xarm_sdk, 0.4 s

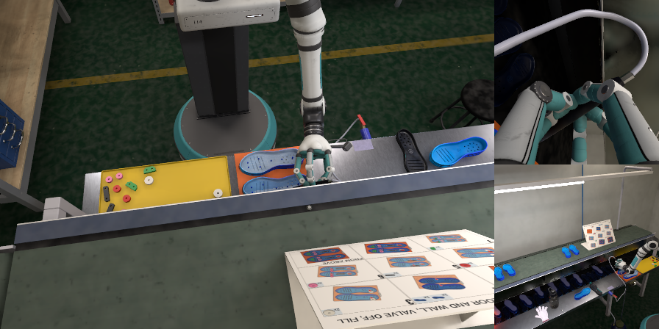R 710 230 150, 97 -18 -17, -8 -88 47, 16, tips 0 -10 139, 11 -10 141, 9 17 143, -7 18 143, -11 -9 141. Base. Camera 1037 -17 1035, -43 6 -90, 15 99 0
arm.set_servo_cartesian([709.9, 229.8, 149.9, 110.4, -60.2, 61.9])
arm.set_gripper_position(88)
arm.move_thumb(0.0, -9.9, 139.2)
arm.move_index(11.0, -9.6, 141.0)
arm.move_middle(9.4, 16.7, 143.2)
arm.move_ring(-7.4, 18.0, 143.5)
arm.move_little(-11.2, -9.2, 141.2)
base.move(0.0, 0.0, 0.0)

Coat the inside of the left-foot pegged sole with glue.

arm.set_servo_cartesian([702.3, 267.9, 160.9, 115.8, -67.2, 55.5])
arm.set_gripper_position(7)
arm.move_thumb(0.0, -1.8, 133.8)
arm.move_index(1.8, 16.5, 128.6)
arm.move_middle(7.9, -15.6, 122.8)
arm.move_ring(-8.5, -16.1, 122.4)
arm.move_little(-2.0, 11.6, 131.2)
base.move(0.0, 0.1, 0.0)
